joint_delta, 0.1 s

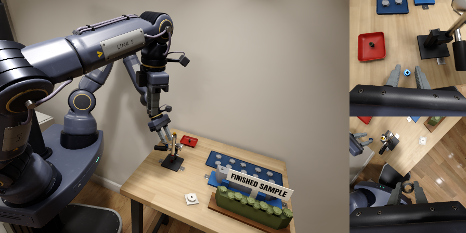R joints -7 34 52 69 -38 105 -158, 432 -34 344, 0 0 -100, 52 -85 0, 27. L joints 31 25 17 126 17 0 112, 459 233 45, 51 -27 -82, -47 -88 0, 33. Torso joints 488. Base. Camera 535 -544 606, -6 88 -48, 99 11 9

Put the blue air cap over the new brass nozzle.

R500500500499500500500473 L517519516505497472495494
